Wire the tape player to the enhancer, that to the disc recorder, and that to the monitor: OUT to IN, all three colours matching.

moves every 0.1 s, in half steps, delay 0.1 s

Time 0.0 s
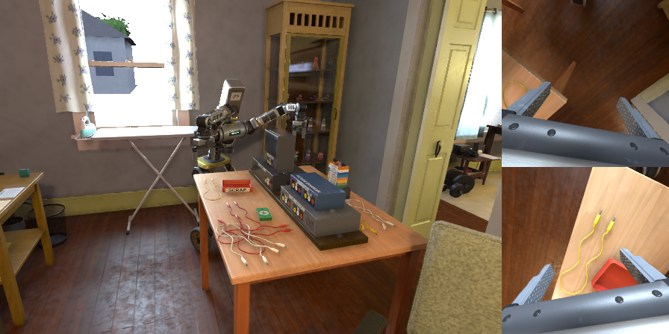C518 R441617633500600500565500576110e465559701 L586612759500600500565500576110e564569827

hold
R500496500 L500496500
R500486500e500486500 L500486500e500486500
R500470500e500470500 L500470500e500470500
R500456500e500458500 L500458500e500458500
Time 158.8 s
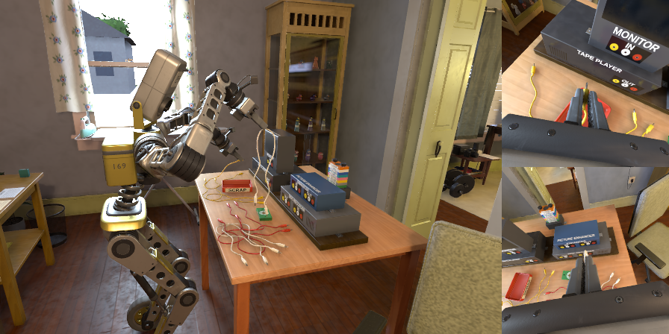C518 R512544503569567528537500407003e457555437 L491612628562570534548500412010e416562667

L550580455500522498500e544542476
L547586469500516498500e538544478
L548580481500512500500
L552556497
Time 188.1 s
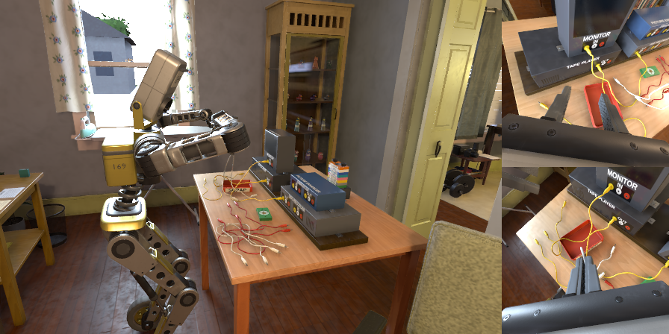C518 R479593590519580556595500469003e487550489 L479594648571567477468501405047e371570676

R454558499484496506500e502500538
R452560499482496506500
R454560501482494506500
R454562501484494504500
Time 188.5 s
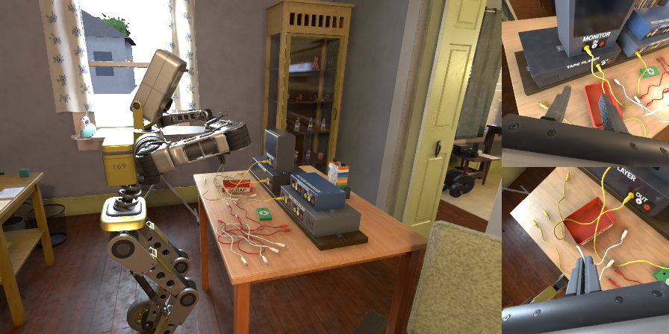C518 R468605589513587547596500472003e488551496 L479594648571567477468501405047e371570676

R456562500484496504500
R458560502484496506500
R464560506484496506500
R469558509484496504500
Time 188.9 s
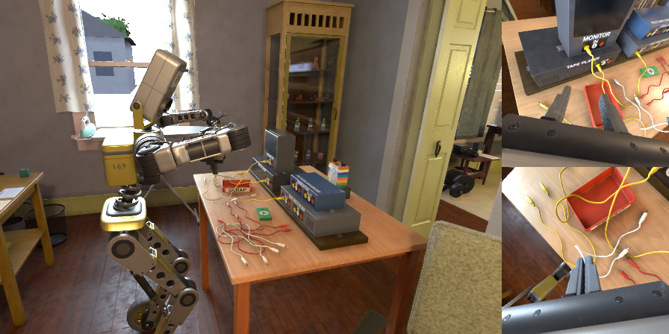C518 R459618590509593537597501476003e489555506 L479594648571567477468501405047e371570676

R473558511486496503500e495518549
R477556512488496503500
R481556514490498503500
R483556516490498501500
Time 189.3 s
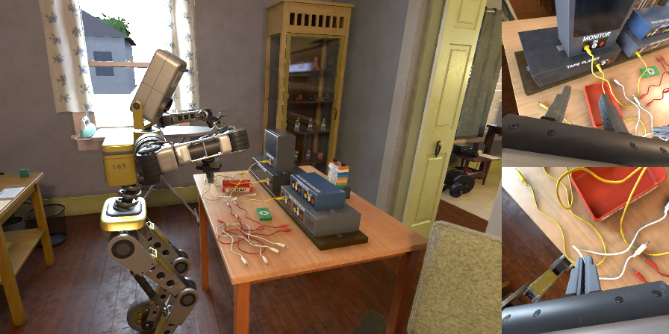C518 R454631592506596527598501478003e488559516 L479594648571567477468501405047e371571676

R483554516490498501500
R485548516490498503500
R489540513492498503500
R491532511494498501500
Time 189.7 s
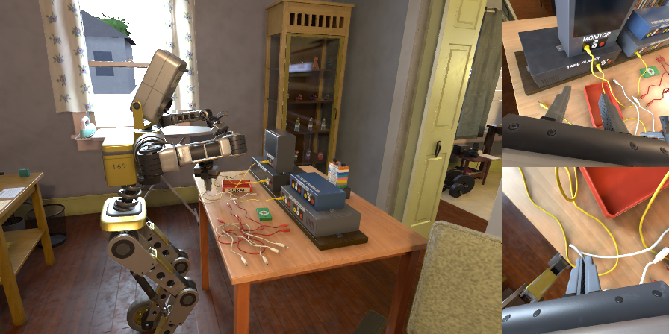C518 R451642596504598520598501479003e486566525 L479594648571567477468501405047e371571676

R493524507496498500500
R496516504496500500500
R498506502
hold
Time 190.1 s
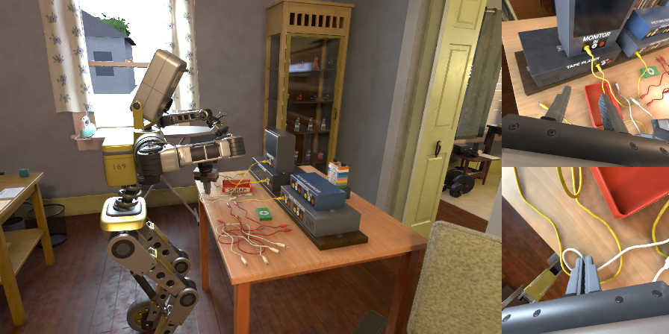C518 R449646597503599517598500480003e484569530 L479594648571567477468501405047e371571676

hold
hold
hold
R500500500500500500527
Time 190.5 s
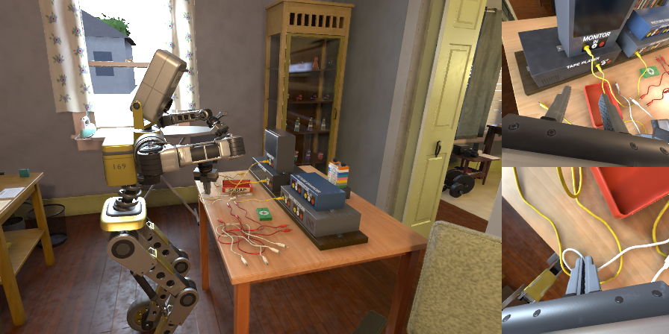C518 R449646597503598517598500480003e484569530 L479594648571567477468501405047e371571676

hold
hold
hold
hold
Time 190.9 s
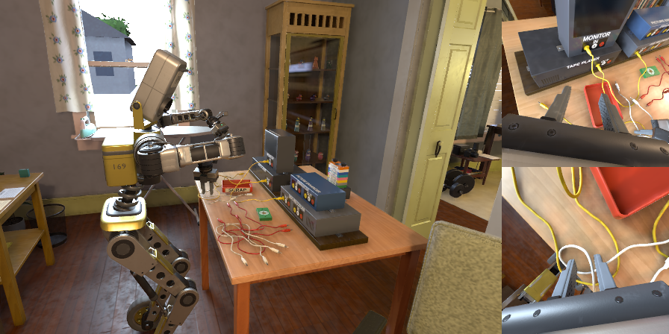C518 R449646597503599517598500480030e484569530 L479594648571567477468501405047e371571676

R500492500
R500482498
R499468494
R499456492
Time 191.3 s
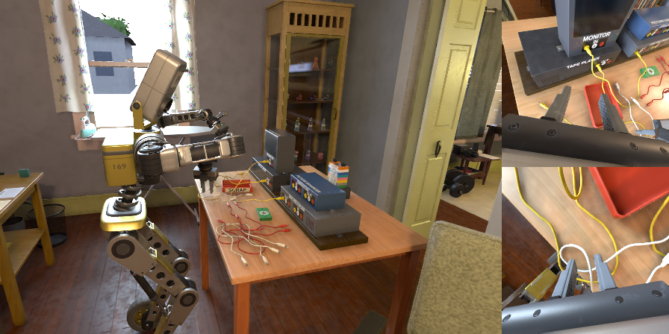C518 R449644597503598517598500480030e484568529 L479594648571567477468501405047e371571676

R499446490
R497440492
R499444494
R500454496
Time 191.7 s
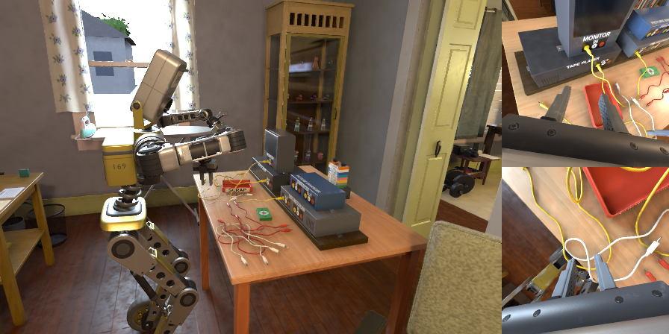C518 R449632595504598517598500480030e485562527 L479594648571567477468501405047e371571676

R500472498
hold
hold
hold
R510504497508506499503
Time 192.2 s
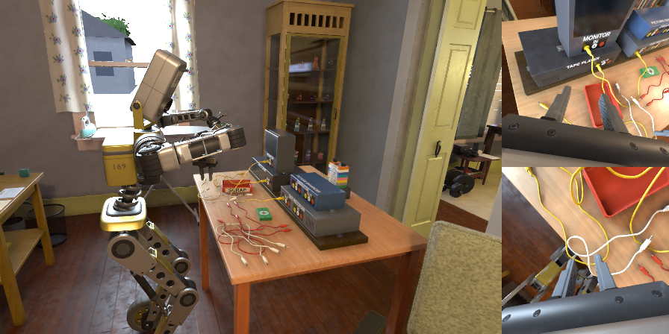C518 R449627594503598517598500480030e485559525 L479594648571567477468501405047e371571676

R521508494516516496505e509496473
R537514488523526494500
R551516485531534489504
R558520480537540484500
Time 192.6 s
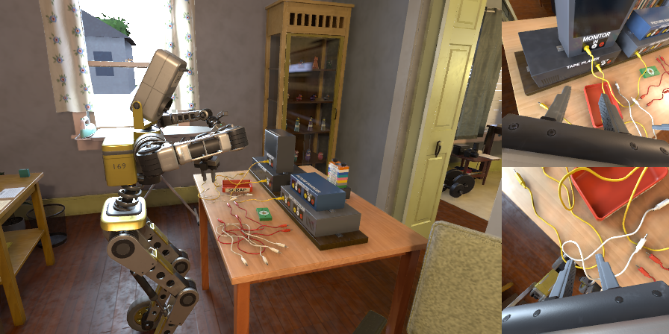C518 R453628593508596526595500470035e487558520 L479594648571567477468501405047e371570676

R562518478538542480503
R564518478536542478500
R566518477534542477503
R564516478531542473500
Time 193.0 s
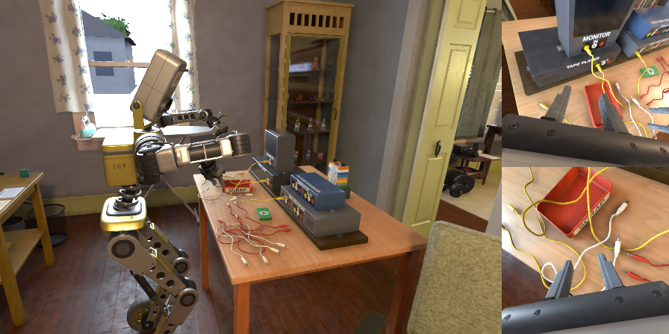C518 R466633589531584545582500443042e490563509 L479594648571567477468501405047e371570676

R558512478527538473500
R542508482520530478500
R529506487513520485500e501518508
R514502495
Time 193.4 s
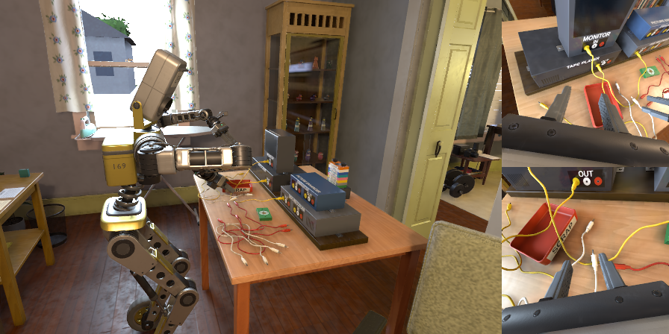C518 R478635584557567548564500423045e491573507 L479594648571567477468501405047e371570676

R506500499
hold
hold
R504514502500500498474
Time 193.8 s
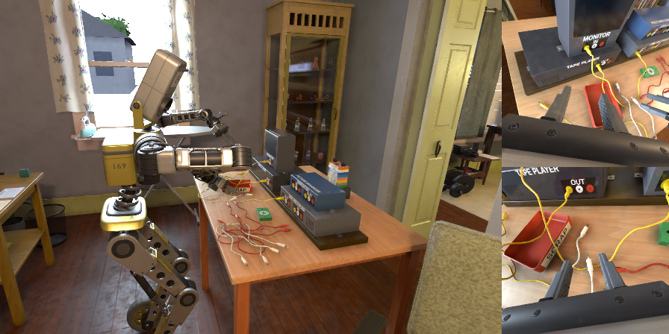C518 R480636583561564547561500421045e491573508 L479594648571567477468501405047e371570676

R511528505
R511538505
R510538503
R504532502
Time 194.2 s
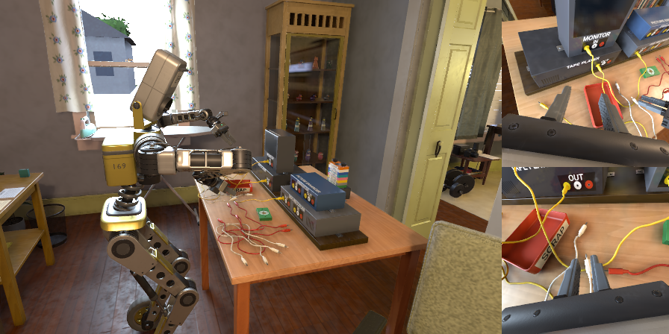C518 R482642584562563547561500421019e491578508 L479594648571567477468501405047e371570676

R502524500
R500512500
R500504500
hold
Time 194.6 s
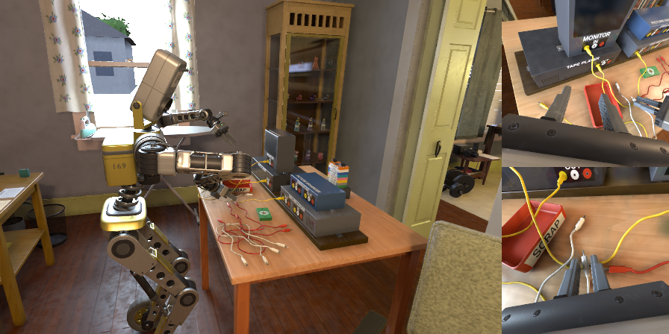C518 R482646584562563547561500421019e490580508 L479594648571567477468501405047e371570676

R500500500500500500481
hold
hold
hold
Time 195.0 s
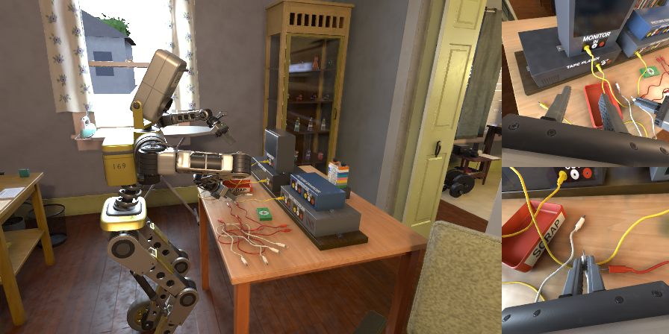C518 R482646584562563547561500421009e490580508 L479594648571567477468501405047e371570676

hold
hold
R500484500500500500506e500486502
R500464500500502500500e502474500
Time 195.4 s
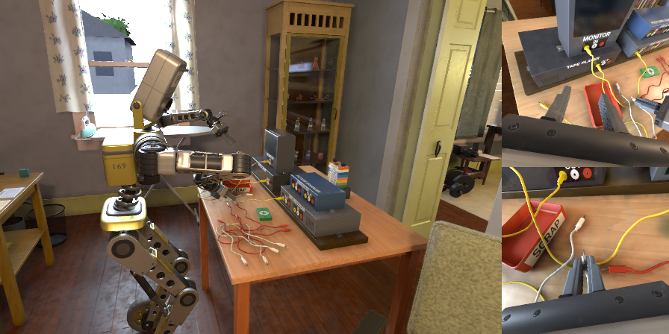C518 R482646584562563547561500421009e490580508 L479594648571567477468501405047e371570676

R501440494e505458487
R507424485500504502500e502446478
R513416473498508502500e502440464 L500500500
R524416461498512502500e499440452
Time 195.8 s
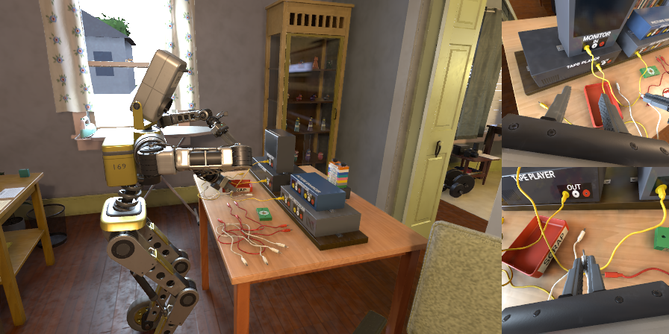C518 R483632582562564546559500419010e491572506 L479594648571567477468501405047e371571676

R543432447496516504500e495450434
R560452438496520504500e494462420
R574476432497522506500e490480417
R580492434497522506500e488490421
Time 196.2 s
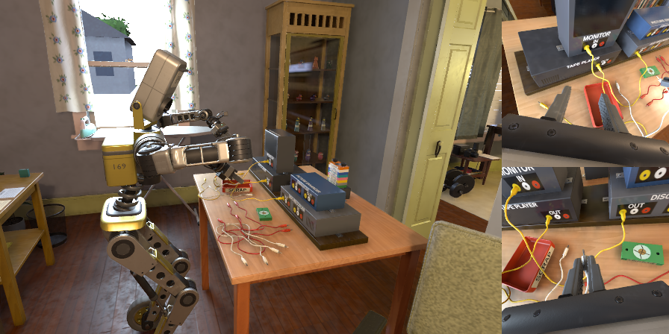C518 R496619569566567535547500412010e490561488 L479594648571567477468501405047e371571676

R584506435497522506500e487500431
R584516439496520504500e488508441
R583530450498518504500e490514459
R580544460498516504500
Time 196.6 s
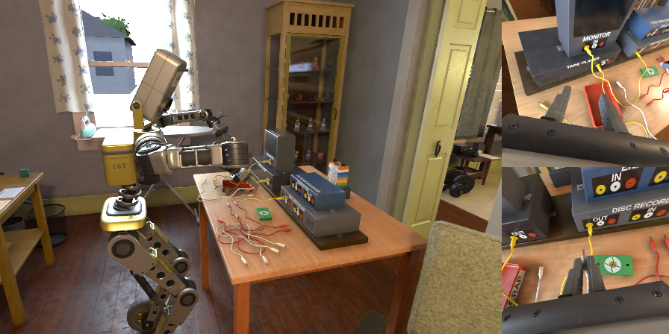C518 R511621557567570525534500406010e488561477 L479594648571567477468501405047e371570676

R574552477498512504500
R565552489
R555544503500502500500
R545532510
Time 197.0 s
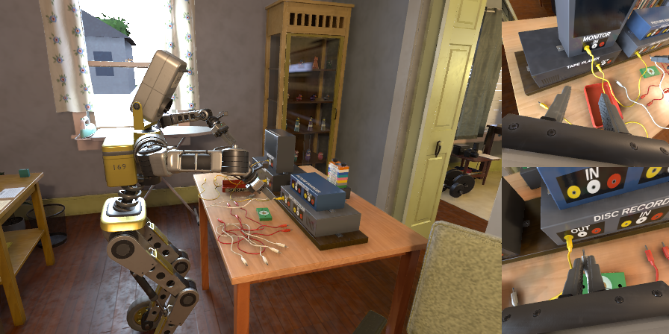C518 R527632553567572519528500404010e488566475 L479594648571567477468501405047e371571676

R535518511
R525510508
R515504505e503496512
Re501492506
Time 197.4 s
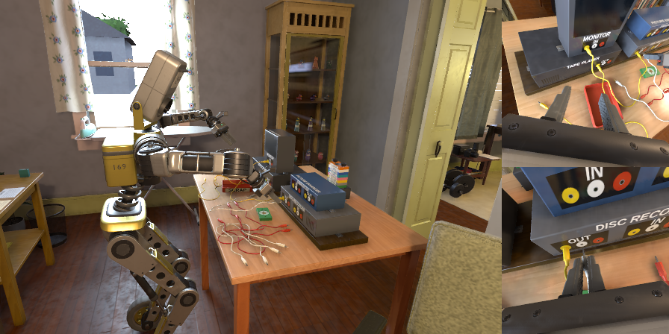C518 R533636555567572519528500404010e489570478 L479594648571567477468501405047e371571676

Le500500500
hold
hold
hold
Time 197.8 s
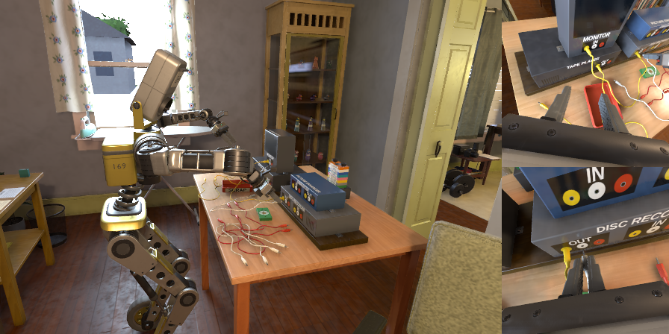C518 R534636555567572519528500404010e489568479 L479594648571567477468501405047e371570676

hold
hold
R502498502500500500490
R506500503
R511500505500502500500
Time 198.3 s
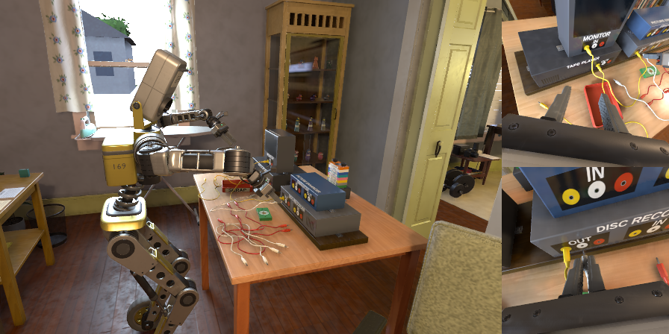C518 R534636555567572519528500404009e489568479 L479594648571567477468501405047e371570676

R510502503
R510500503
R510500503
R510500503
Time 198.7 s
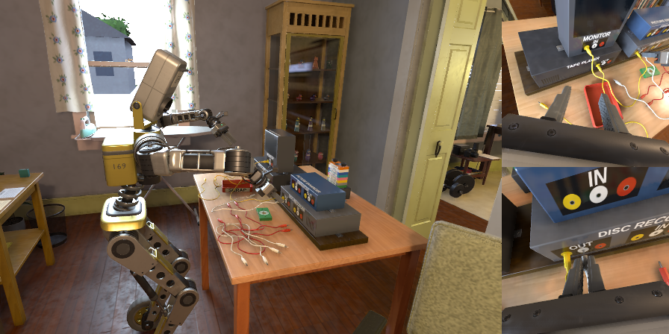C518 R536636556567572518527500404009e489568480 L479594648571567477468501405047e371570676

R512500503
R513500505
R515500505
R517500504
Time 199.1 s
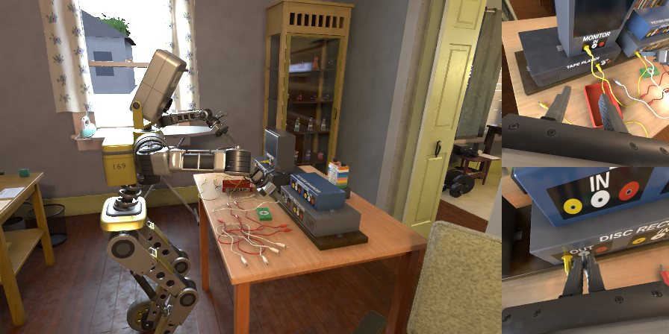C518 R538636557566572518527500404009e490569481 L479594648571567477468501405047e371570676

R519500504
R517500504
hold
hold
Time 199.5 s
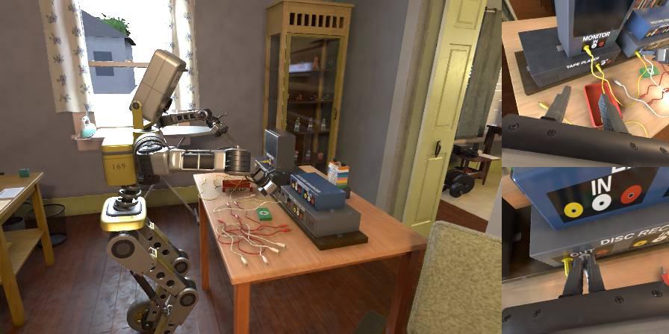C518 R539636557566573518527500404009e490569481 L479594648571567477468501405047e371570676

R510500503
R506500501
R502500500
R500500500
hold
